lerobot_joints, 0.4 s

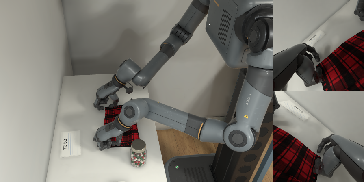R joints 15 22 -50 91 -6 -63 61, 535 -71 5, -1 0 -100, 100 -2 -1, 9, tips 17 28 108, 25 64 109, 6 44 75, -13 40 67. L joints 6 23 -38 95 -3 -59 46, 532 142 3, -3 1 -100, -100 1 3, 9, tips 17 -29 108, 26 -64 109, 6 -44 75, -13 -40 67. Torso joints 753. Camera 507 854 857, -9 -77 -63, -99 10 1
{"right_j1.pos": 14.7, "right_j2.pos": 22.4, "right_j3.pos": -50.4, "right_j4.pos": 91.4, "right_j5.pos": -6.1, "right_j6.pos": -62.9, "right_j7.pos": 61.4, "right_grip.pos": 9, "right_thumb_x.pos": 17.2, "right_thumb_y.pos": 28.5, "right_thumb_z.pos": 107.6, "right_index_x.pos": 25.5, "right_index_y.pos": 64.0, "right_index_z.pos": 109.2, "right_middle_x.pos": 5.6, "right_middle_y.pos": 43.9, "right_middle_z.pos": 75.0, "right_ring_x.pos": -13.1, "right_ring_y.pos": 40.4, "right_ring_z.pos": 66.8, "left_j1.pos": 6.1, "left_j2.pos": 23.2, "left_j3.pos": -38.0, "left_j4.pos": 95.4, "left_j5.pos": -3.1, "left_j6.pos": -59.3, "left_j7.pos": 46.1, "left_grip.pos": 9, "left_thumb_x.pos": 17.1, "left_thumb_y.pos": -28.5, "left_thumb_z.pos": 107.7, "left_index_x.pos": 25.5, "left_index_y.pos": -64.2, "left_index_z.pos": 109.1, "left_middle_x.pos": 5.6, "left_middle_y.pos": -44.0, "left_middle_z.pos": 74.8, "left_ring_x.pos": -13.1, "left_ring_y.pos": -40.1, "left_ring_z.pos": 67.0, "t1.pos": 753.5}

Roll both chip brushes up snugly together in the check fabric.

{"right_j1.pos": 14.6, "right_j2.pos": 22.0, "right_j3.pos": -50.7, "right_j4.pos": 89.9, "right_j5.pos": -6.6, "right_j6.pos": -61.6, "right_j7.pos": 61.8, "right_grip.pos": 9, "right_thumb_x.pos": 17.3, "right_thumb_y.pos": 28.2, "right_thumb_z.pos": 107.6, "right_index_x.pos": 25.2, "right_index_y.pos": 64.1, "right_index_z.pos": 109.2, "right_middle_x.pos": 5.6, "right_middle_y.pos": 43.9, "right_middle_z.pos": 74.6, "right_ring_x.pos": -13.3, "right_ring_y.pos": 40.7, "right_ring_z.pos": 66.1, "left_j1.pos": 6.1, "left_j2.pos": 22.7, "left_j3.pos": -38.2, "left_j4.pos": 93.8, "left_j5.pos": -3.5, "left_j6.pos": -58.0, "left_j7.pos": 46.4, "left_grip.pos": 10, "left_thumb_x.pos": 17.1, "left_thumb_y.pos": -28.3, "left_thumb_z.pos": 107.7, "left_index_x.pos": 25.3, "left_index_y.pos": -64.3, "left_index_z.pos": 109.0, "left_middle_x.pos": 5.6, "left_middle_y.pos": -43.9, "left_middle_z.pos": 74.7, "left_ring_x.pos": -13.3, "left_ring_y.pos": -40.6, "left_ring_z.pos": 66.8, "t1.pos": 753.4}
